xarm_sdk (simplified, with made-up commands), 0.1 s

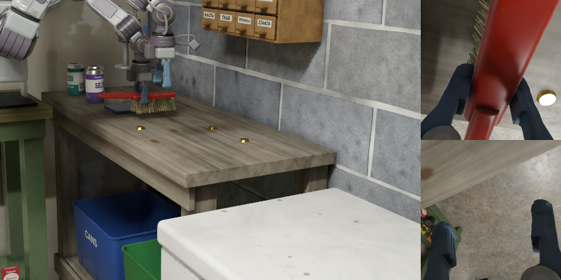R 407 -289 204, 0 0 -100, 0 -100 0, 72. L 462 137 73, 0 0 -100, 18 -98 0, 31. Base. Camera -86 -1920 494, 35 90 -25, 93 -35 3
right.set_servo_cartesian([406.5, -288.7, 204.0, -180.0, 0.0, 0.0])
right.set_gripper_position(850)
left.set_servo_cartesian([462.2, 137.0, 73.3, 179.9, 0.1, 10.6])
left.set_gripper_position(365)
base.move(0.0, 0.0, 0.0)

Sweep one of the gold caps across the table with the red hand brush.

right.set_servo_cartesian([406.7, -288.7, 204.1, -180.0, 0.0, 0.0])
left.set_servo_cartesian([462.4, 137.1, 74.0, 179.9, -0.1, 10.6])
left.set_gripper_position(0)
base.move(1.2, -4.5, -0.1)
